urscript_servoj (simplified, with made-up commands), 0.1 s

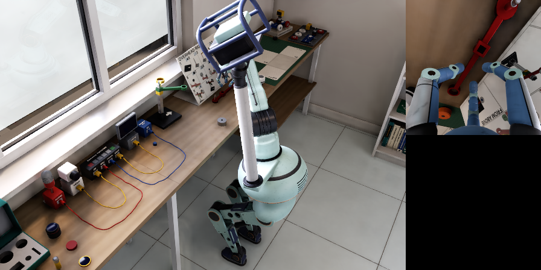R joints 45 34 79 9 58 -48, 397 -406 62, 0 -1 -100, 100 -2 0, 40, tips 0 -28 146, 24 14 147, -24 14 147. Torso joints 145. Base. Camera -625 1346 1309, 44 -64 -63, -83 -56 0
servoj([0.7836, 0.5929, 1.3863, 0.1578, 1.0208, -0.8387])
rq_move(183)
set_thumb([0.000, -0.028, 0.146])
set_index([0.024, 0.014, 0.147])
set_middle([-0.024, 0.014, 0.147])
set_torso([0.145])
set_base([0.000, 0.000, 0.0000])

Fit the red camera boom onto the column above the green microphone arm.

servoj([0.7761, 0.6158, 1.3985, 0.1604, 0.9849, -0.8371])
set_middle([-0.024, 0.014, 0.146])
